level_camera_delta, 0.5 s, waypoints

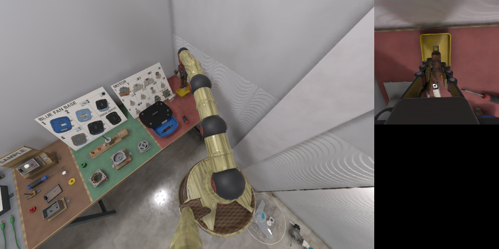R -23 801 875, 0 100 0, 65 0 -76, 21. Camera 1705, 0 87 49, 100 0 0

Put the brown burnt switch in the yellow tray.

R505543505500500500480
